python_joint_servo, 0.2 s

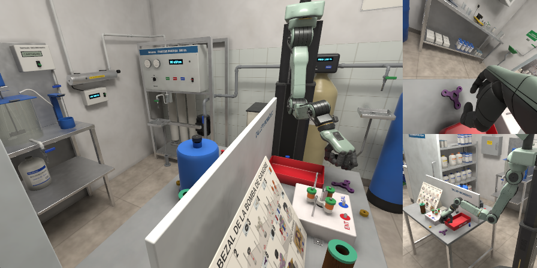R joints -15 13 95 18 -76 -28, 589 218 88, 2 0 -100, 72 70 1, 15, tips 22 32 129, 23 80 130, 8 52 89, -13 48 80. Torso joints 704. Base. Camera 1494 25 576, -83 -41 -38, -43 90 -5
arm.servo_j([-0.259, 0.231, 1.663, 0.307, -1.327, -0.497])
arm.gripper.move(0.015)
arm.move_thumb(0.022, 0.032, 0.129)
arm.move_index(0.023, 0.080, 0.130)
arm.move_middle(0.008, 0.052, 0.089)
arm.move_ring(-0.013, 0.048, 0.080)
torso.move(0.704)
base.move(0.000, 0.000, 0.000)

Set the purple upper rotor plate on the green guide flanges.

arm.servo_j([-0.255, 0.232, 1.666, 0.311, -1.328, -0.500])
arm.move_middle(0.007, 0.052, 0.089)
base.move(-0.003, 0.000, -0.024)
